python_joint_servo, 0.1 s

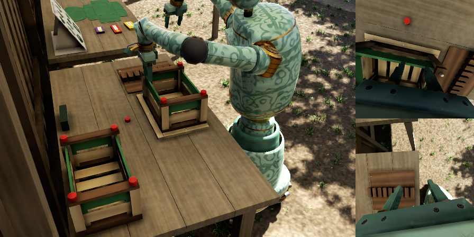R joints 148 68 -110 127 -128 134 -110, 411 -345 230, 12 -24 -96, -90 -43 -1, 66. L joints 123 20 -103 83 143 -104 108, 556 83 166, -1 0 -100, 25 -97 0, 50. Torso joints 218. Base. Camera 554 1379 869, -8 -81 -59, -100 10 0
right.servo_j([2.581, 1.194, -1.912, 2.224, -2.233, 2.339, -1.921])
right.gripper.move(0.066)
left.servo_j([2.154, 0.348, -1.802, 1.451, 2.491, -1.822, 1.881])
left.gripper.move(0.050)
torso.move(0.218)
base.move(0.000, 0.000, 0.000)

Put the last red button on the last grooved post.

right.servo_j([2.580, 1.194, -1.913, 2.224, -2.234, 2.338, -1.920])
left.servo_j([2.075, 0.364, -1.798, 1.318, 2.425, -1.827, 1.747])
left.gripper.move(0.051)
